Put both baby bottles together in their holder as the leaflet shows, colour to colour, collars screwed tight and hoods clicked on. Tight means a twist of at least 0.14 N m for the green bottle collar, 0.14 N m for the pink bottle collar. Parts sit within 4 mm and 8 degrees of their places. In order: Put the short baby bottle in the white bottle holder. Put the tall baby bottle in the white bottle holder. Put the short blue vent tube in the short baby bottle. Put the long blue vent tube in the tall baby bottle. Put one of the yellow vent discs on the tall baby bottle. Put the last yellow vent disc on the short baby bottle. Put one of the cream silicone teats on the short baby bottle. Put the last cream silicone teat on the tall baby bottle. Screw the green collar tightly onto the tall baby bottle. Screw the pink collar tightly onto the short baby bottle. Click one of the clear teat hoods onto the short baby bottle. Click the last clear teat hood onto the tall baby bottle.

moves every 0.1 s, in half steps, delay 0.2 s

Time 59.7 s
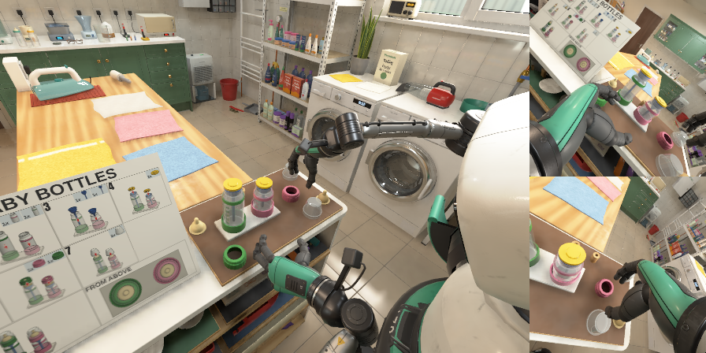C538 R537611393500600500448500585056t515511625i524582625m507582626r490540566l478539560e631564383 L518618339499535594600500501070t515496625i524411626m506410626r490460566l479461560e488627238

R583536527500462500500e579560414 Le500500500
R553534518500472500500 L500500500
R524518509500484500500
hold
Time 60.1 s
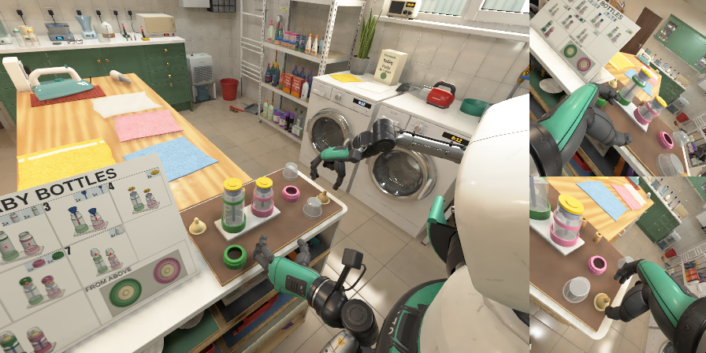C538 R556618399499600500424499565056t515511625i524582625m507582626r490540566l478539560e656579364 L518617339499534594600500501070t515496625i524411626m506410626r490460566l479461560e488628238

hold
R500500500
hold
hold
hold
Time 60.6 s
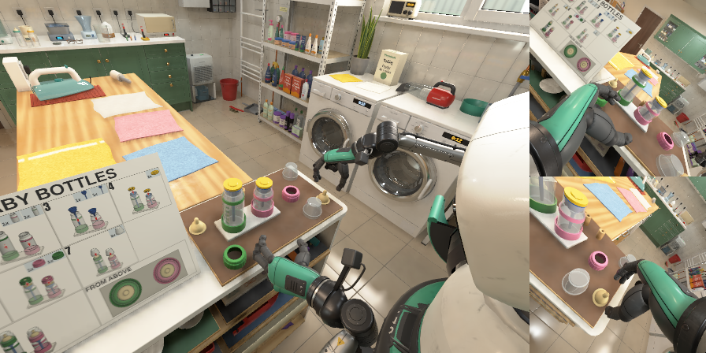C538 R557619400499600500421500562056t515511625i524582625m507582626r490540566l478539560e658581361 L518618339499535594600500501070t515496625i524411626m506410626r490460566l479461560e488627238

R497516499t500505500i500495500m500495500
R497534499
R497548499
R500552500t501504500i500498500m500498500
R500550500t500501500m499500500e498500501
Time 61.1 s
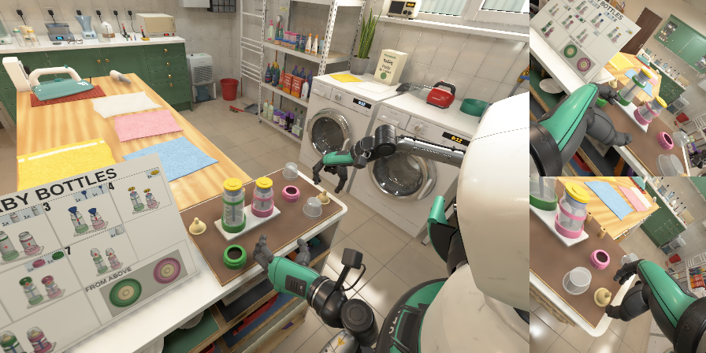C538 R557623399500600500421500562049t515514625i524579625m507578626r490540566l478539560e658580361 L518618339499534594600500501070t515496625i524411626m506410626r490460566l479461560e488627238

R499540498e498502501
R499524498m500501500e496502501
Ri500501500e499504498
hold
